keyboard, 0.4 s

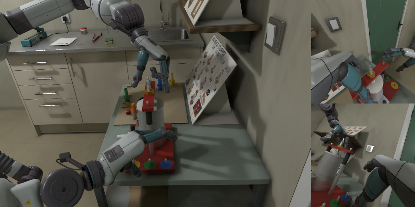R -34 446 480, 55 67 49, 64 -72 26, 119, tips 21 -14 152, 30 130 154, 6 130 154. L -33 341 707, -14 94 -32, -92 0 39, 73, tips 22 8 153, 22 -117 156, 9 -54 93. Base. Camera 1419, -3 51 86, 100 6 0

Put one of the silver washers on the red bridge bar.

L> d14 f23 w88 i4 e5 l2 x14 thumb 0 -4 1 index 0 10 0
